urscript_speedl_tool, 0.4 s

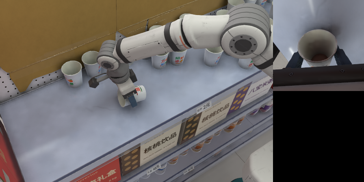R -25 786 614, 22 97 8, -42 2 91, 63. Camera 833, 0 78 63, 100 0 0

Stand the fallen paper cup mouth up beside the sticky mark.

speedl(in_tool([0.106, -0.047, -0.070, 0.16, 0.98, -0.38]), a=5)
rq_move(111)
